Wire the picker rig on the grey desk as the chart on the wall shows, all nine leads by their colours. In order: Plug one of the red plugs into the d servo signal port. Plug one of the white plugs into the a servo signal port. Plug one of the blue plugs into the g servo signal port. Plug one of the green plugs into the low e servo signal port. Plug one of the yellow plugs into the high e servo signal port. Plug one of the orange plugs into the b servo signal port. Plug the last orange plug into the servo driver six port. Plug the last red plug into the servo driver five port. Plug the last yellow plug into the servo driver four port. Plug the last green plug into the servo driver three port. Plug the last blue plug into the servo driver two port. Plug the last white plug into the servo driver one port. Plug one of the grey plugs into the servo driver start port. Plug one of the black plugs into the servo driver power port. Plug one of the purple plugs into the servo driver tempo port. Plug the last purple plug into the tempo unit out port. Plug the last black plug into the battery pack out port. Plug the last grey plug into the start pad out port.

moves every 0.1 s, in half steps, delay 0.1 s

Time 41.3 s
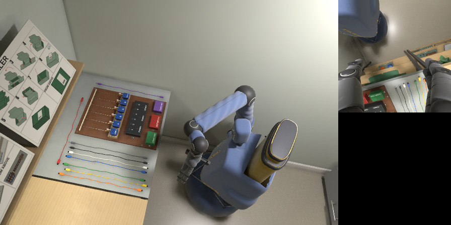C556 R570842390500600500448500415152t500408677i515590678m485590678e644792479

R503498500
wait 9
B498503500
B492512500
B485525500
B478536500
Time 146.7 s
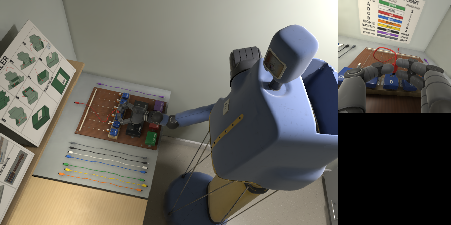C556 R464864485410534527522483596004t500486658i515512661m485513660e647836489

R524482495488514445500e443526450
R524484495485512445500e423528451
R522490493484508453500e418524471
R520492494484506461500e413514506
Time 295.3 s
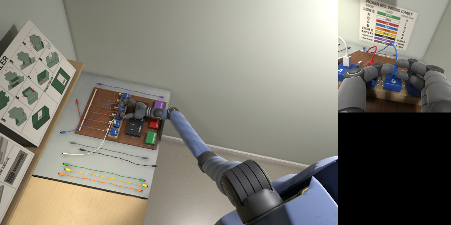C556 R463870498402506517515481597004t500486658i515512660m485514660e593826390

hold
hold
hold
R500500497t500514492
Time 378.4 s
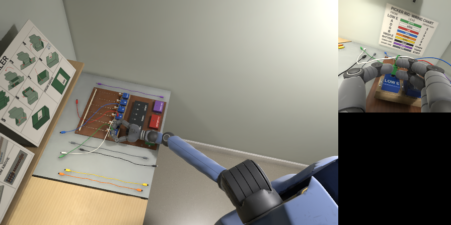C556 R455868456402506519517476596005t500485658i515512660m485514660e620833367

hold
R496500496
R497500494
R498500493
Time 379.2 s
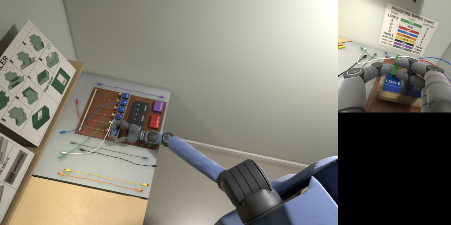C556 R455869455402506519517476596005t500486658i515512660m485514660e620834366

R499500499
R499502499
R500502500
hold
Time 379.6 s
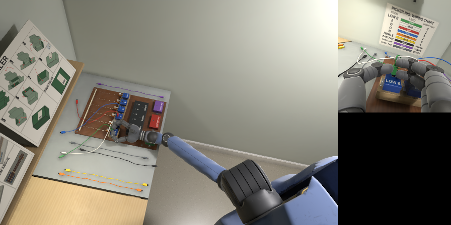C556 R455869455402506518517476596005t500485658i515512660m485514660e620833367

hold
R499502499499502501500t500508496i500493496m500491496
R500504497496504502500t500513493i500490494m500487494
R500506497494504500500t500513492i500489493m500487493
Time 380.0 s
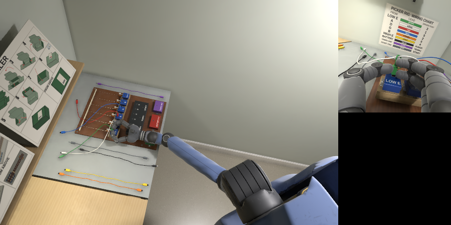C556 R455869455402506520518478596005t500486658i515512660m485514660e619834365

R500506500494504500500
R500506500496500502500t500513492m500486493
R500508500496496502500
R500508500497500500500
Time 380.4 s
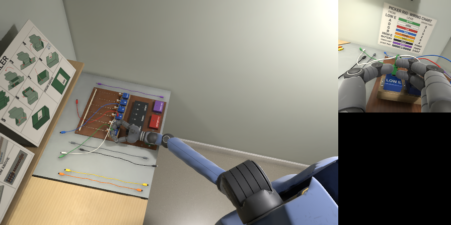C556 R455869455402506519518481597004t500486658i515512660m485514660e619834365

R500508497499504499500
R500510497
R499510499500500500500
hold
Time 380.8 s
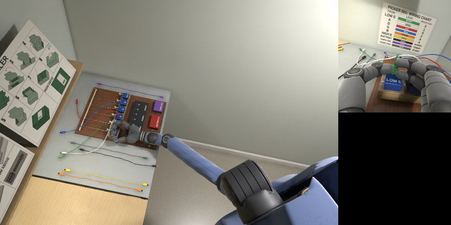C556 R456870455402506521519482596004t500486658i515512660m485514660e618835364

hold
R501508499500504500500t500514491i500488493m500485492
R503504500499506501500
R501504501499502501500
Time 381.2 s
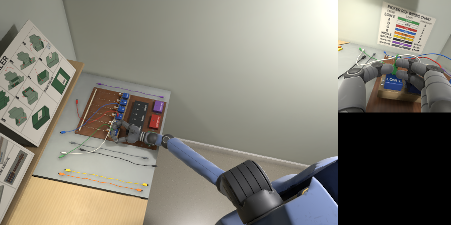C556 R456870455403506522521482596004t500486658i515512660m485514661e618835363

R501504501499496501500
R501506501499498499500
R501508501499504499500
R500508500500502500500
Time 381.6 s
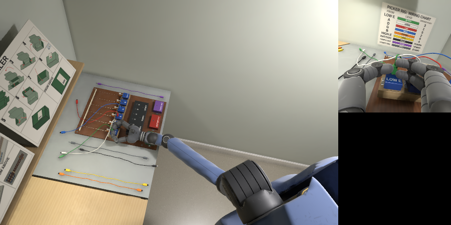C556 R456870456403507522521483596004t500486658i515511660m485514661e618835363

R500510500500498500500
hold
R501508501
hold
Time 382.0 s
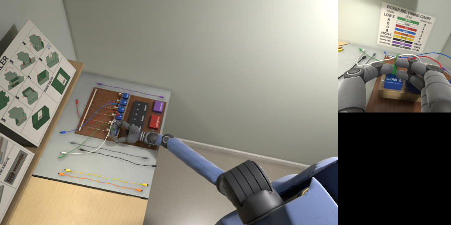C556 R456870456402506521520484597004t500486658i515511660m485514660e618835364

hold
R501502499t500508496i500494497m500492496
R500496497t500500501i500499500m500499500
Rt500498500i500502500m500501500
Rt500497500i500503500m500503500
R503496497t500496500i500504500m500504500
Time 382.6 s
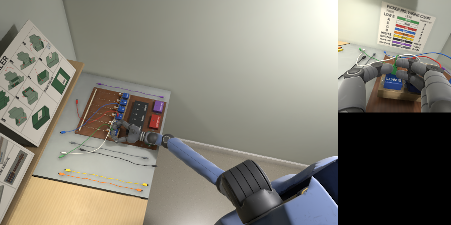C556 R456870456403507521520484597006t500484659i515512661m485514661e619835363

R506496497t500496500i500504500m500504500
Rm500504500
Rm500503500
hold
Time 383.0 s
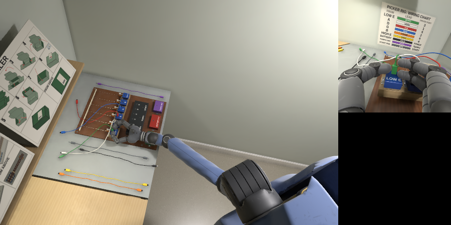C556 R456870455403507521520484597015t500480659i515516661m485519661e619835363

Rm500500499
R503496497m500499500
R507494495
R515490495i500502500m500499500
R527484492
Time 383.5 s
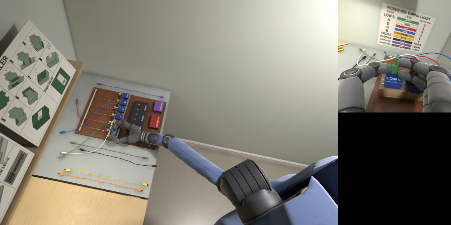C556 R457870455403507521520484597016t500480659i515517661m485519661e621835362

R534482490
R525488493t500501500e499506480
Re468518467
Re450524462
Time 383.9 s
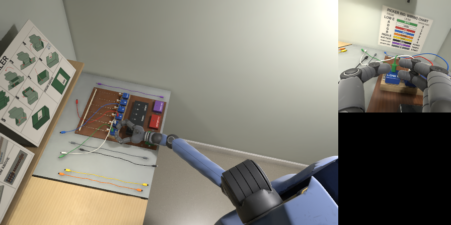C556 R463867454403507521520483597016t500480659i515518661m485519660e622836357

Re448522465
R497496497e445520465
Re443518467
Re442516468
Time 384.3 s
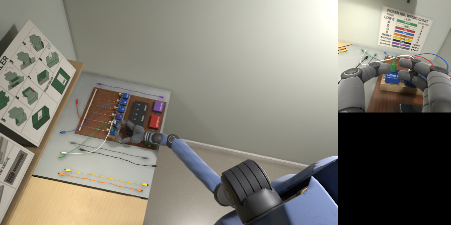C556 R462867454403507521520483597015t500481658i515519661m485519660e614840350

Re439514471
Re438514476
Re437512477
Re435508479
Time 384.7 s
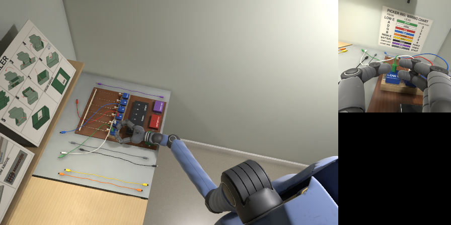C556 R463867454403507521520483597015t500481658i515519661m485519660e599844340

Re434506480
Re434504483
Re431502486
Re432500489
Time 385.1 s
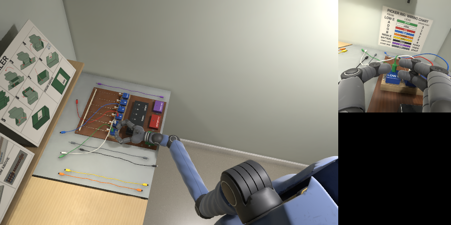C556 R463867454403506522520483597015t500481658i515519661m485519660e586845334

R499496499e432498491
Re432496494
Re430494496
Re413492494
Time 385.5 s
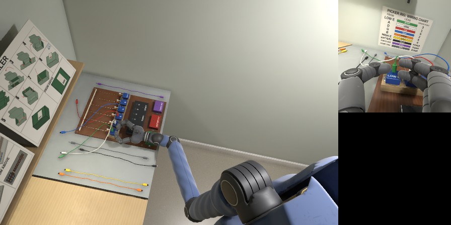C556 R462867454403507521520483597015t500481658i515519661m485519660e573844331

Re418490498
R501498499500498500500e431488504
R503496500e415482506
R500492497500502500500t500498500i500502500m500501500e430484496
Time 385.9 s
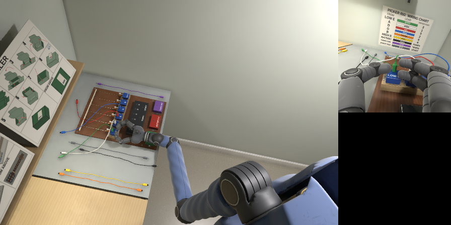C556 R463867454403507521520483597015t500481658i515519661m485519660e562843330

R510488495500512497500e473496464
R519478491500520494500t500498500e503504435
R524474486500524494500e511504420
R522472485500526494500
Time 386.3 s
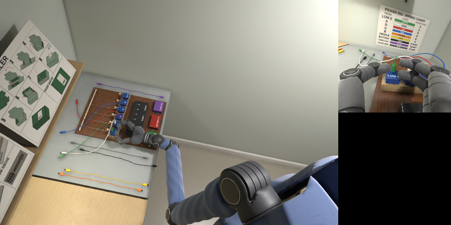C556 R465865453405509530529483594019t500479659i515520661m485520660e555842317

R521476484495526493500
R519480482494528492500
R519480482494530492500
R519480479495528490500
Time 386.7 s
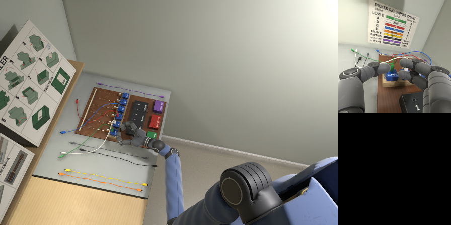C556 R469861450413516547545484588019t500478659i515521661m485520660e548838298

R520480478494526489500
R522480476491526486500e443460417
R520482475489526485500
R516484474489524485500e430448425
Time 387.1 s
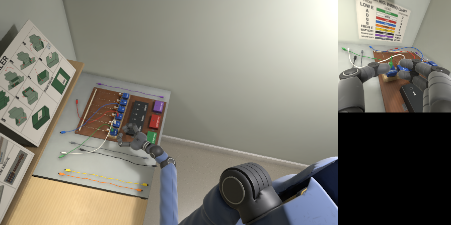C556 R473858446425526561558484580019t500478659i515521661m485520660e538831281

R516484474487522485500e417440434
R516486474484522485500e418438441
R517488475482522484500e430440446
R517488475480520484500e434442453
